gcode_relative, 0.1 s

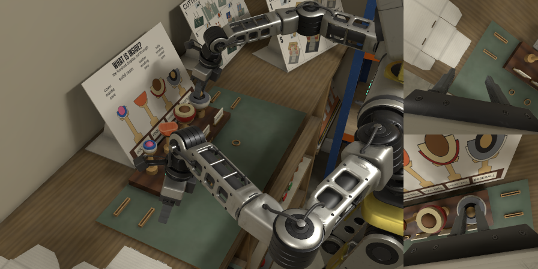R 617 -63 131, 26 0 -97, 0 -100 0, 21. L 451 423 166, 24 8 -97, 33 -94 0, 70. Base. Camera 54 1018 992, 35 -68 -65, -89 -46 0

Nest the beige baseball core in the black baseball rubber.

T1 G91 G1 X0.0 Y0.0 Z0.0 A0.0 B0.0 C0.0 S35.5
